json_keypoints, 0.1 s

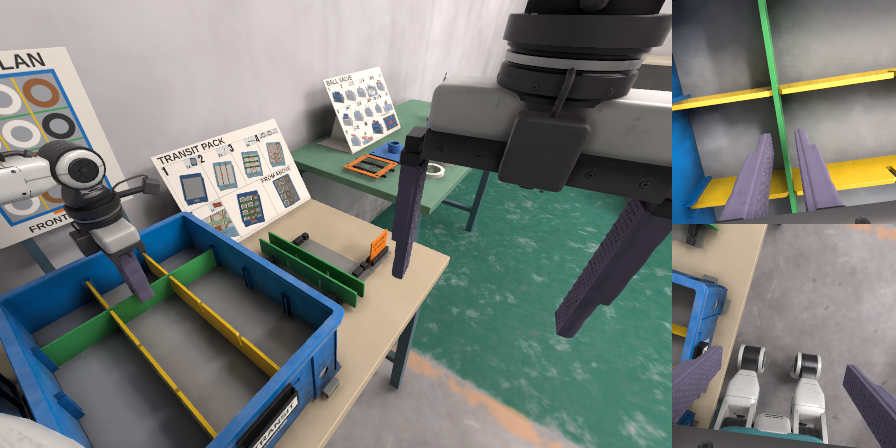R 371 16 1088, 0 0 -100, 0 -100 0, 128. L 324 556 852, 0 0 -100, -17 -98 0, 24. Base. Camera 148 41 1291, 72 38 -58, 47 -89 0
{"right": {"points": [371.4, 15.5, 1208.0, 371.4, 89.5, 1088.0, 371.4, -58.5, 1088.0]}, "left": {"points": [323.4, 555.9, 972.2, 319.7, 534.6, 852.1, 327.3, 577.7, 852.2]}, "base": [0.0, 0.0, 0.000]}

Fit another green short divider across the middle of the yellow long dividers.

{"right": {"points": [371.3, 15.4, 1208.0, 371.3, 89.4, 1088.0, 371.3, -58.6, 1088.0]}, "left": {"points": [332.5, 549.4, 997.1, 329.9, 527.9, 877.1, 335.3, 571.3, 877.2]}}
